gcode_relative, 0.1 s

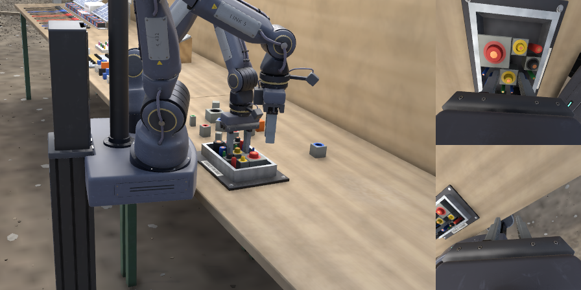R 290 -323 1083, 0 0 -100, -30 -95 0, 33. L 332 24 905, 0 0 -100, -99 -17 0, 43. Base. Camera -196 -1515 1534, 27 90 -35, 96 -27 5

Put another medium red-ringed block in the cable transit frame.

T2 G91 G1 X0.0 Y-0.2 Z4.3
